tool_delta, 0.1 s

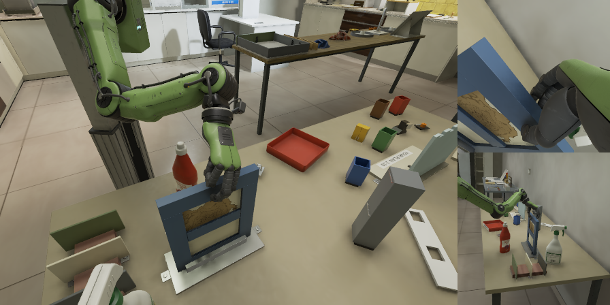R -31 357 321, -37 91 -20, 48 0 -88, 29, tips 15 27 123, 23 71 125, 6 71 124, -10 40 65. Base. Camera 1517, 1 63 78, 100 -1 0

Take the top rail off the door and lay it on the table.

R507499512500501500499t500499501i500498500m500497501r500500502 B500500500
